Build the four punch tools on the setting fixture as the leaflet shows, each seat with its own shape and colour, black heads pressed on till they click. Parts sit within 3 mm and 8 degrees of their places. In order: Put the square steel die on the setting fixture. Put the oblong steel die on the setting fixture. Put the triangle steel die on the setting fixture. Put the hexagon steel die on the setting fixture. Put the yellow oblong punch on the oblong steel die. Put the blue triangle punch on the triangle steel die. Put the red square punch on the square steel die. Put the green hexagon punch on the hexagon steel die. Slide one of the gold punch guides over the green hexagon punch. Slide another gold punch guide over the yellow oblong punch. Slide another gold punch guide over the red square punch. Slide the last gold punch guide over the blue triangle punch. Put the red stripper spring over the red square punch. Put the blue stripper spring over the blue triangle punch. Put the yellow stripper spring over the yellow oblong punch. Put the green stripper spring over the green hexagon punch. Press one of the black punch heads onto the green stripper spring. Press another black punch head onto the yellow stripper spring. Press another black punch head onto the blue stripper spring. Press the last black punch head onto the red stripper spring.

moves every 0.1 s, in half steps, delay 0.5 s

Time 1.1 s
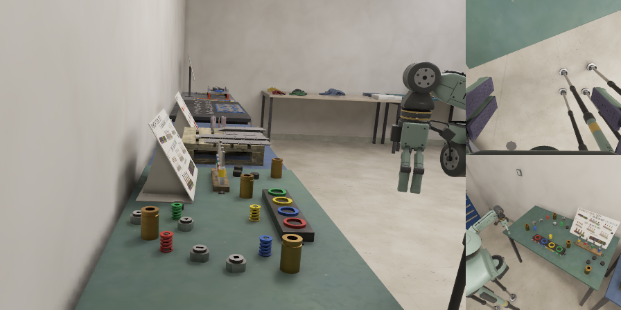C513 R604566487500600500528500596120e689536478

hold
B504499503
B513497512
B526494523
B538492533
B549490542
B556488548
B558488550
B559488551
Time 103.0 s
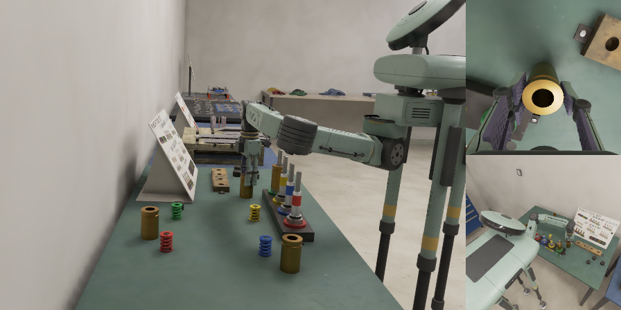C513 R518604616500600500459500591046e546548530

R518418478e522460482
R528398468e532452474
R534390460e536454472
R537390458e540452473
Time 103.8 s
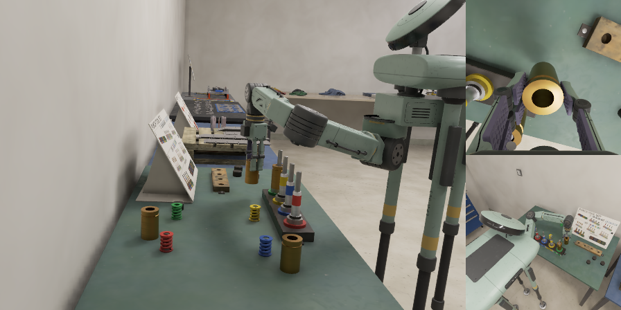C513 R523586610500600500459500591046e551541526

R557440435e555492457
R555462437e567490453
R541488453e568482461
R526504468e548492473
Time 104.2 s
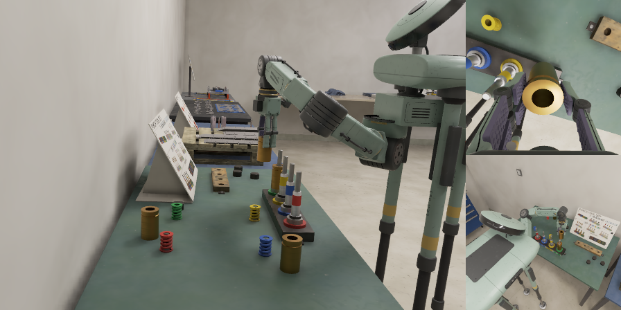C513 R532563600500600500459500591046e560532520

R512506486e520502486
R504502496e506500496
hold
R500496500
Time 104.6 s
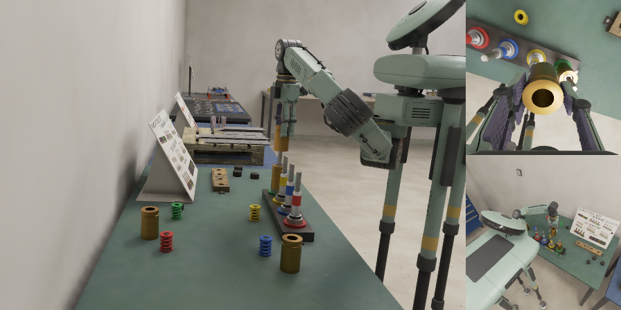C513 R544553586500600500459500591046e573529510

hold
hold
R502498500
R502504500
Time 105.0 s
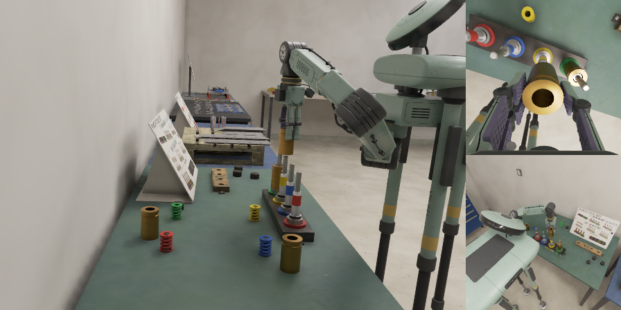C513 R547555583500600500459500591046e580528506

R500522498
R500542498
R500562500
R502574500
R502580500
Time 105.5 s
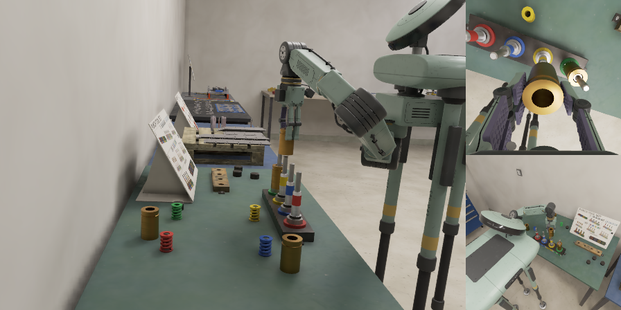C513 R547555583500600500459500591046e580528506

R500576500
R500568500
R502560500e502528490
R502540500e504516492
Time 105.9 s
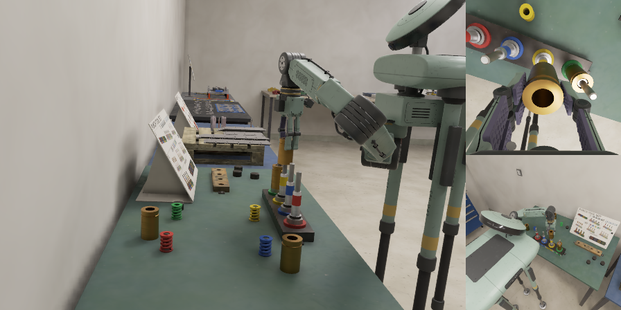C513 R547565583500600500459500591046e579533504

R500524500e502510494
R500508500e500504498
hold
hold
